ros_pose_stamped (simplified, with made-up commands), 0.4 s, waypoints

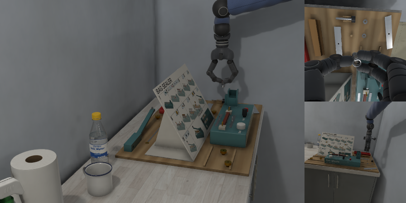R 824 -525 155, -5 -1 -100, -97 -24 5, 6, tips 0 -16 158, 15 13 160, -15 13 160. Base. Camera 119 1112 657, 54 -78 -32, -83 -56 -3
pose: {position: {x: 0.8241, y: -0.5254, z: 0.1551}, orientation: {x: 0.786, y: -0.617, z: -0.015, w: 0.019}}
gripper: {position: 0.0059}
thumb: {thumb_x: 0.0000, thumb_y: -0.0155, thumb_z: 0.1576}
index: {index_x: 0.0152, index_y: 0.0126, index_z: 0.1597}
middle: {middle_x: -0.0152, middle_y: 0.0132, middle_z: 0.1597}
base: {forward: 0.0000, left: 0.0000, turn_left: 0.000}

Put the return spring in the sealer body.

pose: {position: {x: 0.7757, y: -0.4531, z: 0.1941}, orientation: {x: 0.786, y: -0.617, z: -0.019, w: 0.022}}
gripper: {position: 0.0000}
thumb: {thumb_x: 0.0000, thumb_y: -0.0118, thumb_z: 0.1558}
index: {index_x: 0.0152, index_y: 0.0095, index_z: 0.1578}
middle: {middle_x: -0.0152, middle_y: 0.0101, middle_z: 0.1584}
base: {forward: 0.0000, left: -0.0001, turn_left: 0.000}
